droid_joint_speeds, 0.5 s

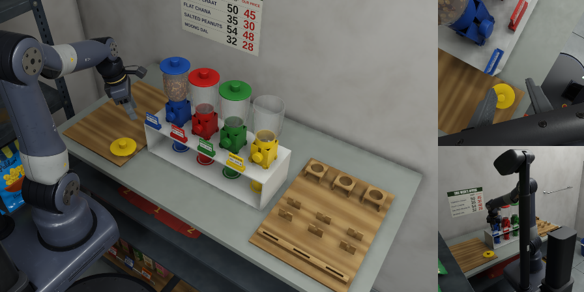R joints -17 10 102 -14 62 68, 415 59 229, 17 -18 -97, -71 -71 1, 48. Torso joints 541. Base. Camera -262 -751 1053, 59 42 -69, 58 -81 1

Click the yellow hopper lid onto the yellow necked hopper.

[-0.39, 0.46, 0.14, -0.22, -0.48, 0.64, 0.57, 0.000, 0.000, 0.000, 0.000]
